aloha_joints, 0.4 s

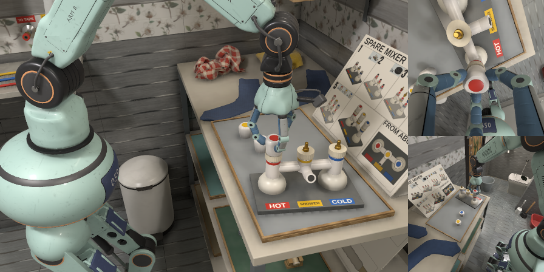R joints 11 25 96 2 51 126, 494 -97 162, 1 0 -100, -75 -66 -1, 34, tips 0 -25 145, 21 13 145, -21 13 145. Torso joints 280. Base. Camera 366 -806 645, -4 84 -54, 100 1 -6
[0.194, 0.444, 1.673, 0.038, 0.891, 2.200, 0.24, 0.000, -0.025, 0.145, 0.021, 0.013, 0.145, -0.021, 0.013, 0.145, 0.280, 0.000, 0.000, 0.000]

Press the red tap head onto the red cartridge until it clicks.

[0.194, 0.437, 1.671, 0.036, 0.907, 2.201, 0.13, 0.000, 0.007, 0.127, -0.018, -0.010, 0.114, 0.019, -0.010, 0.113, 0.280, 0.000, 0.000, 0.000]
